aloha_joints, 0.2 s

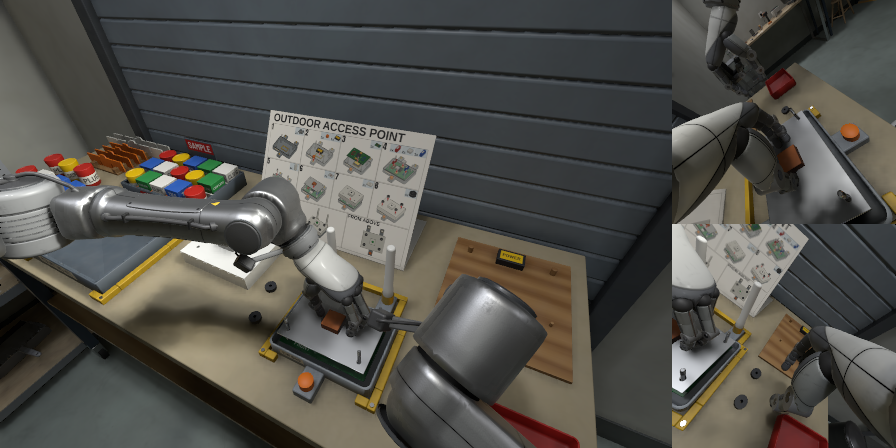R joints 25 65 -32 137 35 -88 69, 544 -320 124, 0 0 -100, 99 -14 0, 26, tips 14 22 134, 16 80 136, 7 47 80, -11 43 71. L joints 73 25 -72 93 90 -54 -22, 573 -135 71, -1 0 -100, 16 99 0, 49, tips 13 -18 134, 26 -84 136, 7 -82 135, -11 -43 71. Torso joints 744. Base. Camera 262 -271 573, 71 28 -64, 32 -95 -6
[1.280, 0.428, -1.260, 1.628, 1.567, -0.942, -0.390, 0.47, 0.013, -0.018, 0.134, 0.026, -0.084, 0.136, 0.007, -0.082, 0.135, -0.011, -0.043, 0.071, 0.431, 1.140, -0.566, 2.393, 0.613, -1.539, 1.209, 0.25, 0.014, 0.022, 0.134, 0.016, 0.080, 0.136, 0.007, 0.047, 0.080, -0.011, 0.043, 0.071, 0.744, 0.000, 0.000, 0.000]

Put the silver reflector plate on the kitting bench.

[1.276, 0.427, -1.264, 1.627, 1.560, -0.937, -0.389, 0.39, 0.013, -0.022, 0.134, 0.025, -0.081, 0.135, 0.007, -0.080, 0.135, -0.011, -0.043, 0.071, 0.431, 1.140, -0.566, 2.392, 0.613, -1.539, 1.209, 0.25, 0.013, 0.021, 0.134, 0.017, 0.080, 0.136, 0.006, 0.047, 0.079, -0.011, 0.043, 0.070, 0.744, 0.000, 0.000, 0.000]
